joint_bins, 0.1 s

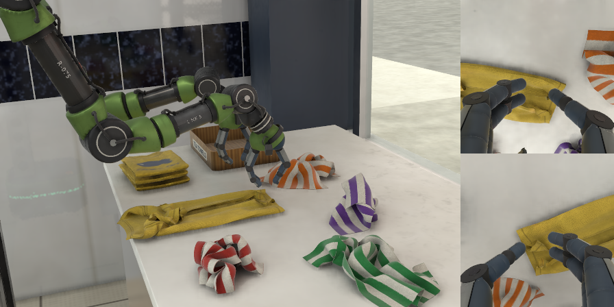R joints -11 17 85 -11 -65 -154, 631 -125 107, 0 9 -100, -98 21 2, 30, tips 0 -24 145, 12 23 146, -12 23 147. L joints -17 15 89 -12 -67 -153, 607 64 115, -1 -10 -99, 99 11 -2, 30, tips 0 24 145, 12 -23 147, -12 -23 147. Torso joints 721. Base. Camera 137 -1485 644, 27 91 -30, 95 -30 -5

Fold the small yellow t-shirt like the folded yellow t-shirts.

127 130 118 133 137 120 62 128 128 128 128 128 128 128 128 128 126 135 111 127 139 129 61 128 128 128 128 128 128 128 128 128 128 128 128 128
